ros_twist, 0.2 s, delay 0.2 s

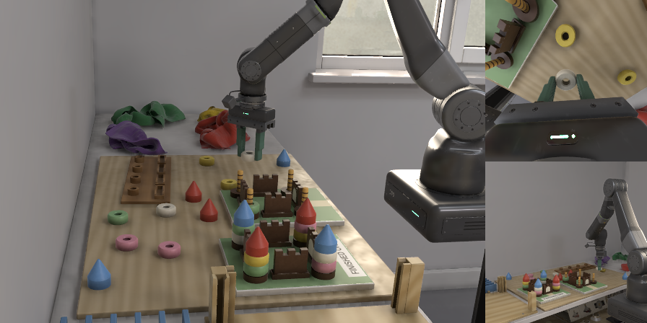R 508 -193 906, 0 0 -100, 71 -71 0, 41. Base. Camera 796 1190 1339, -18 -93 -31, -98 18 4

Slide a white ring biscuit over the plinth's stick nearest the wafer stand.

twist: {linear: {x: 0.066, y: 0.193, z: 0.062}, angular: {x: 0.00, y: 0.00, z: 0.00}}
gripper: {position: 0.038}
cmd_vel: {linear: {x: 0.000, y: 0.000}, angular: {z: 0.00}}
